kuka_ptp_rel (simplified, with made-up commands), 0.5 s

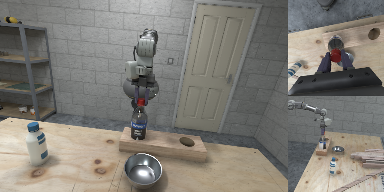R joints 39 64 -8 40 8 76 0, 537 -452 246, 0 0 -100, 70 71 0, 33. Torso joints 318. Camera 986 -848 484, -70 63 -34, 64 76 9

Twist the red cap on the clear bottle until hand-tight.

PTP_REL {A1 -2.99, A2 0.80, A3 -9.23, A4 -0.29, A5 8.18, A6 0.85, A7 56.64}
GRIP(23.7)
